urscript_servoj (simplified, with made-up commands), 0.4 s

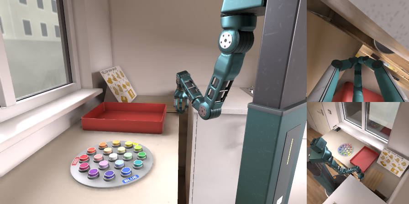R joints 8 13 115 -19 -92 -156, 472 -88 839, 0 0 -100, -78 62 0, 0, tips 0 -7 152, 7 4 153, -7 4 153. Torso joints 627. Base. Camera -394 735 1239, 79 -55 -27, -58 -82 -1
servoj([0.1310, 0.2308, 1.9996, -0.3375, -1.6088, -2.7204])
rq_move(255)
set_thumb([0.000, -0.007, 0.152])
set_index([0.007, 0.004, 0.153])
set_middle([-0.007, 0.004, 0.153])
set_torso([0.627])
set_base([0.000, 0.000, 0.0000])

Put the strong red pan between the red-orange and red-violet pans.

servoj([0.1305, 0.3321, 1.8427, -0.3324, -1.5529, -2.7085])
set_thumb([0.000, -0.005, 0.150])
set_index([0.002, 0.001, 0.150])
set_middle([-0.002, 0.001, 0.150])
set_base([0.000, 0.000, -0.0004])
